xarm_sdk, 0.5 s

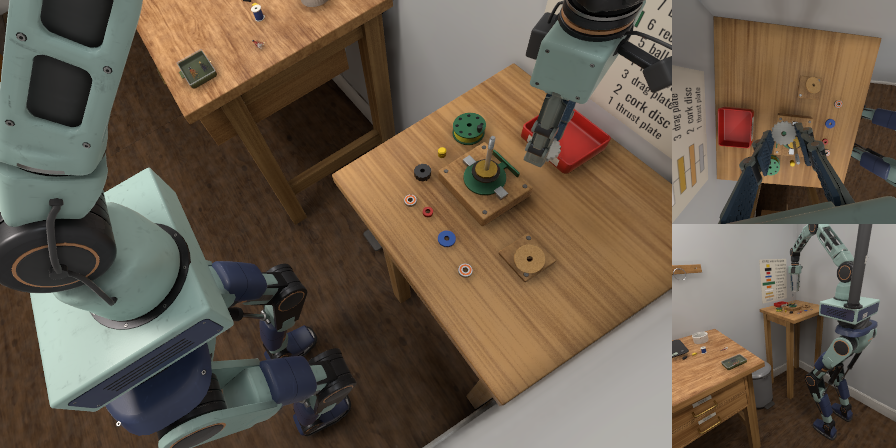R 586 -141 987, -1 0 -100, -93 -37 1, 38. Base. Camera 246 -355 1479, 8 48 -87, 85 -49 -19
arm.set_servo_cartesian([586.5, -140.7, 987.3, 179.4, 0.4, -68.2])
arm.set_gripper_position(236)
base.move(0.0, 0.0, 0.0)

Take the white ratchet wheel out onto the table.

arm.set_servo_cartesian([604.8, -171.5, 876.8, 179.8, -0.1, -68.2])
arm.set_gripper_position(189)
base.move(-0.1, -0.1, 0.0)
